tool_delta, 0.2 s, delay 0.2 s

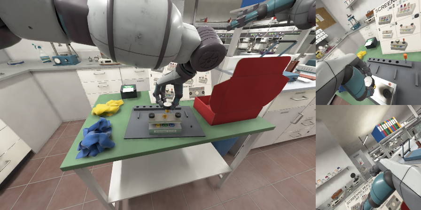R 267 -49 444, -71 26 66, 61 -24 75, 119, tips 21 -14 152, 30 130 154, 6 130 155. L 45 248 399, 0 100 0, 77 0 -64, 32, tips 21 -32 153, 34 -84 154, 9 -84 154. Camera 404, 0 54 84, 100 0 0

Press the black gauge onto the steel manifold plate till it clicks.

R500500500 L493494509500499490485t503464487i498518495m499518493
